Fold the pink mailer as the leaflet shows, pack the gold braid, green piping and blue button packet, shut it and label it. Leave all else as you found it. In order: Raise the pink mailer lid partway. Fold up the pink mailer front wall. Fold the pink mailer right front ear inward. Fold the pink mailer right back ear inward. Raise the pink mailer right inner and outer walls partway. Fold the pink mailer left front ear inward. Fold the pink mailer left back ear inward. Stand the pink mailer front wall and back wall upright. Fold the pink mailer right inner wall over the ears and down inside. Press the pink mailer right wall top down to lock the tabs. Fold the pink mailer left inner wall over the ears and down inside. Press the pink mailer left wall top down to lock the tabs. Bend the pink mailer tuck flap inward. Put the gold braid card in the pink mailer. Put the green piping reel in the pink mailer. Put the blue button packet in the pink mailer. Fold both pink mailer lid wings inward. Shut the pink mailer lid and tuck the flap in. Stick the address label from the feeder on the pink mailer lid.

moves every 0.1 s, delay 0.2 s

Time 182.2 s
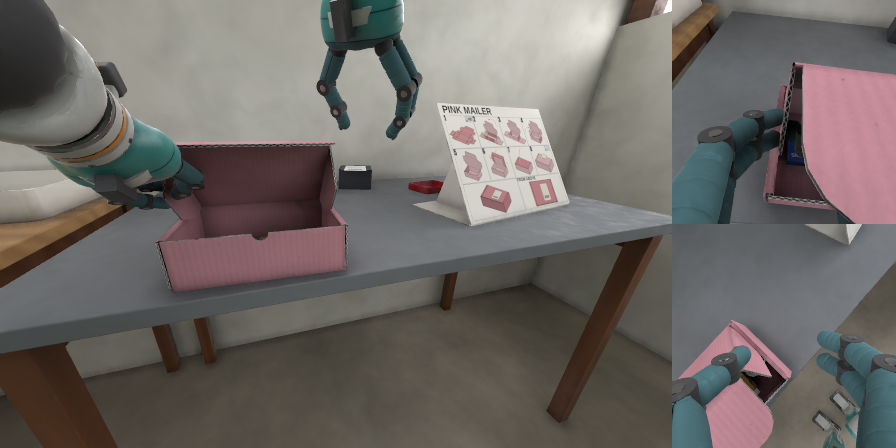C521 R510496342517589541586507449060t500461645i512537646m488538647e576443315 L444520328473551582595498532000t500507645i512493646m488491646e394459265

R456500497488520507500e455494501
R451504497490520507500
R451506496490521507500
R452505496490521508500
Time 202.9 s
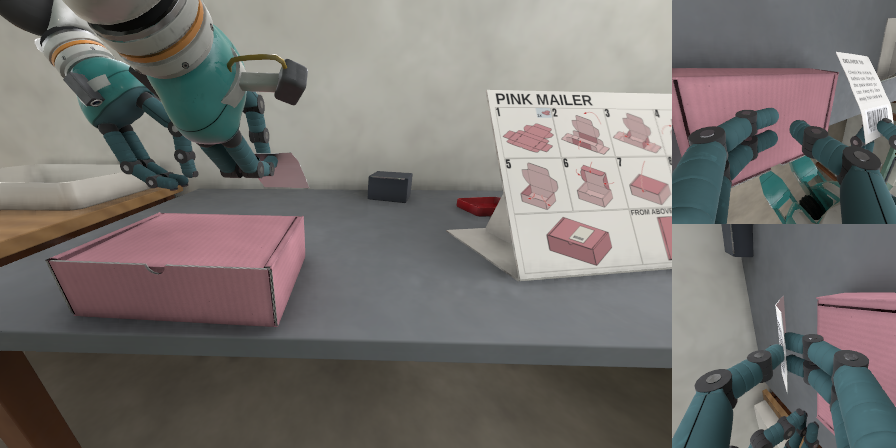C521 R476508325507556583495583444000t500493644i512506646m488506646e531440310 L445514335554584498584446496010t500514646i512487647m488487647e395454264

R459516487e463513481
R473514496499499500500e478514490
hold
hold
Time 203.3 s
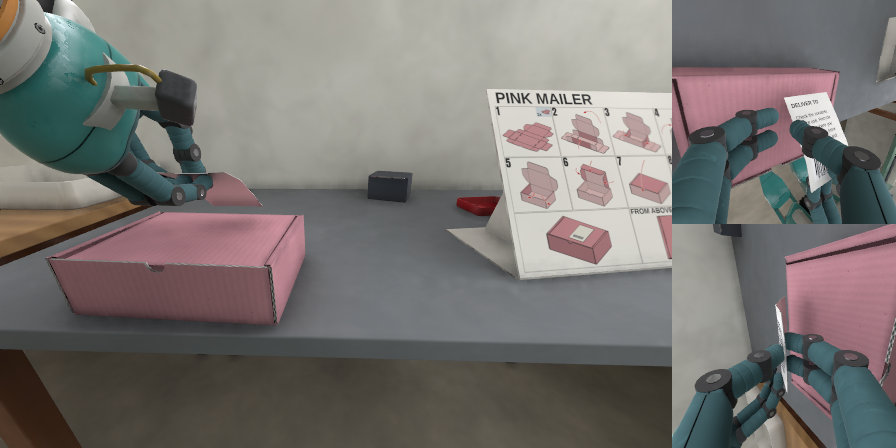C521 R460513315505556583497583444000t500493644i512506646m488506646e513440300 L445514334554584497584445496010t500514646i512487647m488487647e395454265

R501500500500500500500
hold
R500501501 L500501500
R501505502 L502504500
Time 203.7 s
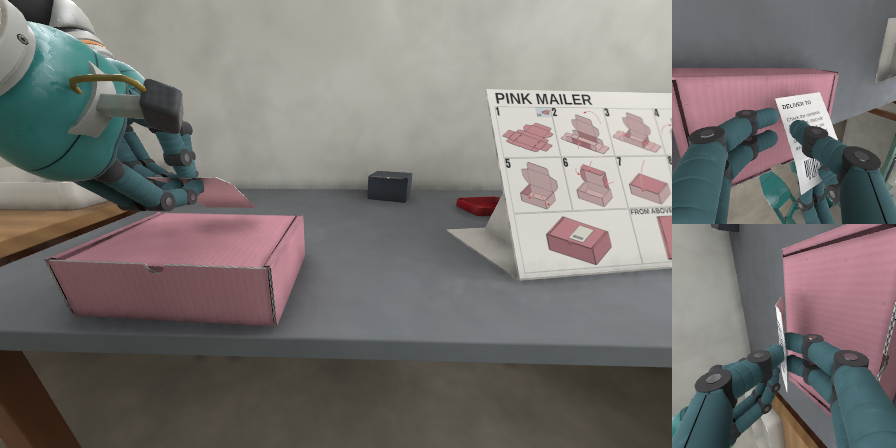C521 R459513315504556583497583444000t500493644i512506646m488506646e511441299 L445514335554584498584446496010t500514646i512487647m488487647e395453264

R501510502 L505508500
R500512501 L513510499
R500512500 L520510498
R500512497 L526511498
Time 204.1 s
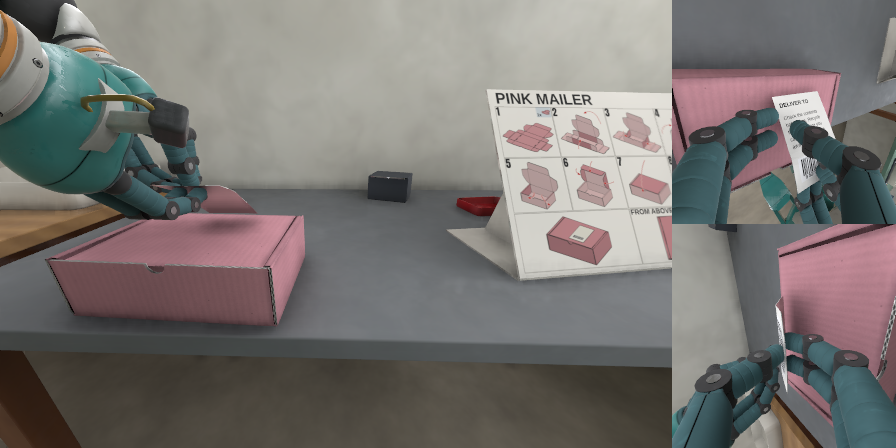C521 R459516315504556583497583444000t500493644i512506646m488506646e511443300 L446517335554584498584446496010t500514646i512487647m488487647e395454265

R500512495 L527513498
R499511495 L524514498
R499510495 L518514499
R500506497 L511513499
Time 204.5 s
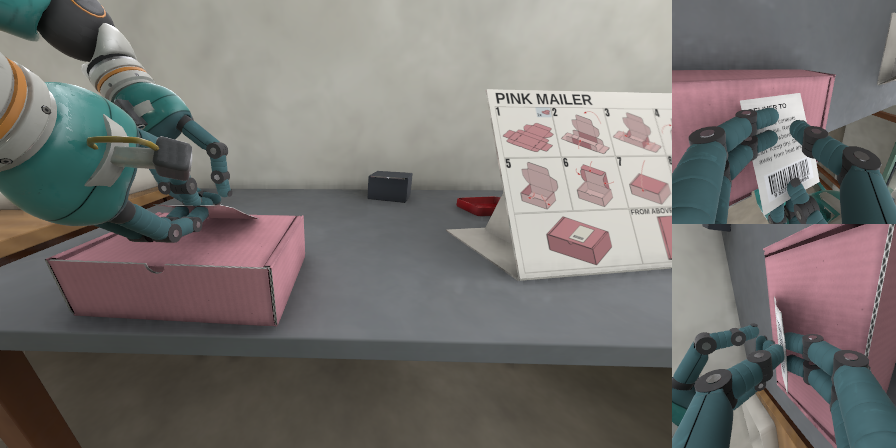C521 R459522314504556583497583444000t500493644i512506646m488506646e509447299 L458523334554584497584446496010t500514646i512487647m488487647e399457268

L505512499
R500500500 L501512500
L499513500
L498515500i500498501
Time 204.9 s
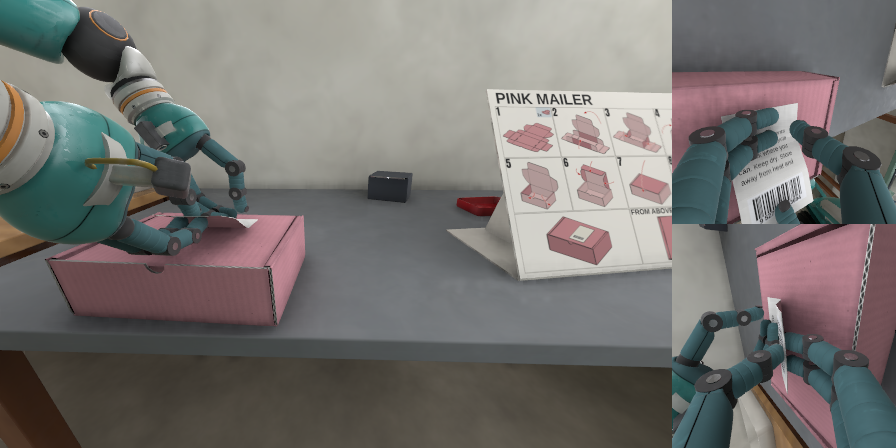C521 R459523313504556583497583444000t500493644i512506646m488506646e508449299 L462527334554584498584446496009t500514646i512488646m488488647e400459269

Rt500505498i500496499m500495498 L499517500499500500500i500495502m500495502
Rt500502499i500499499m500498499 L500516499i500491504m500491504
Rt500499500i500501500m500501500 Li500488505m500488505
Rt500498500i500502500m500502500 Li500485505m500486505
